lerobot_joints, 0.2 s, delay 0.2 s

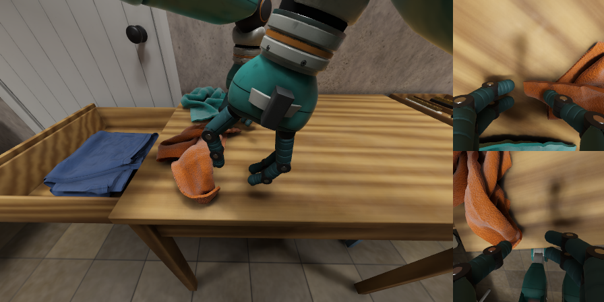R joints 57 26 -49 113 62 -97 172, 358 20 882, 1 27 -96, -3 -96 -27, 41, tips 0 -29 145, 12 28 146, -12 28 147. L joints 86 12 -72 34 80 -83 -11, 578 35 836, -3 5 -100, -64 77 6, 35, tips 0 27 145, 12 -25 147, -12 -25 147. Torso joints 484. Base. Head 9 40. Camera 192 13 1050, 76 11 -64, 15 -99 0
{"right_j1.pos": 56.7, "right_j2.pos": 26.3, "right_j3.pos": -48.8, "right_j4.pos": 112.5, "right_j5.pos": 62.0, "right_j6.pos": -97.1, "right_j7.pos": 172.2, "right_grip.pos": 32, "right_thumb_x.pos": 0.0, "right_thumb_y.pos": -29.4, "right_thumb_z.pos": 145.4, "right_index_x.pos": 11.5, "right_index_y.pos": 28.1, "right_index_z.pos": 146.2, "right_middle_x.pos": -11.5, "right_middle_y.pos": 28.4, "right_middle_z.pos": 146.8, "left_j1.pos": 86.4, "left_j2.pos": 11.7, "left_j3.pos": -72.4, "left_j4.pos": 34.0, "left_j5.pos": 80.4, "left_j6.pos": -83.3, "left_j7.pos": -11.2, "left_grip.pos": 28, "left_thumb_x.pos": 0.0, "left_thumb_y.pos": 27.2, "left_thumb_z.pos": 145.3, "left_index_x.pos": 11.5, "left_index_y.pos": -25.2, "left_index_z.pos": 146.5, "left_middle_x.pos": -11.5, "left_middle_y.pos": -25.4, "left_middle_z.pos": 146.6, "t1.pos": 484.4, "forward.pos": 0.0, "left.pos": 0.0, "turn_left.pos": 0.0, "pan.pos": 8.5, "tilt.pos": 40.0}

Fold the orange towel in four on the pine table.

{"right_j1.pos": 56.7, "right_j2.pos": 26.3, "right_j3.pos": -48.8, "right_j4.pos": 112.5, "right_j5.pos": 62.0, "right_j6.pos": -97.1, "right_j7.pos": 172.2, "right_grip.pos": 32, "right_thumb_x.pos": 0.0, "right_thumb_y.pos": -29.1, "right_thumb_z.pos": 145.4, "right_index_x.pos": 11.5, "right_index_y.pos": 28.2, "right_index_z.pos": 146.1, "right_middle_x.pos": -11.5, "right_middle_y.pos": 28.7, "right_middle_z.pos": 147.2, "left_j1.pos": 86.4, "left_j2.pos": 13.9, "left_j3.pos": -72.0, "left_j4.pos": 37.9, "left_j5.pos": 80.5, "left_j6.pos": -84.4, "left_j7.pos": -9.6, "left_grip.pos": 30, "left_thumb_x.pos": 0.0, "left_thumb_y.pos": 28.2, "left_thumb_z.pos": 145.3, "left_index_x.pos": 11.5, "left_index_y.pos": -26.8, "left_index_z.pos": 146.5, "left_middle_x.pos": -11.5, "left_middle_y.pos": -27.1, "left_middle_z.pos": 146.6, "t1.pos": 484.4, "forward.pos": 0.0, "left.pos": -0.1, "turn_left.pos": 0.0, "pan.pos": 8.6, "tilt.pos": 40.1}
